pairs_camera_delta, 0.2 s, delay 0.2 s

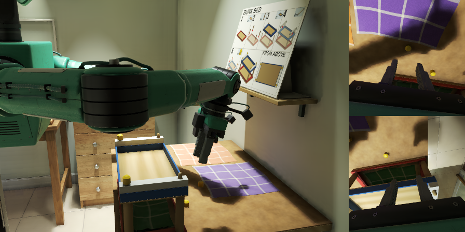R 71 108 791, -26 94 20, 22 26 -94, 40. L 98 144 1014, -14 96 24, 22 27 -94, 40. Base. Camera 518, 0 -96 -26

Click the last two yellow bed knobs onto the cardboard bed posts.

R: position x=+9 y=+13 z=+16 rotation rx=+0.1 ry=+0.1 rz=-0.2 | L: position x=+1 y=+54 z=+14 rotation rx=+0.0 ry=+0.1 rz=-0.2
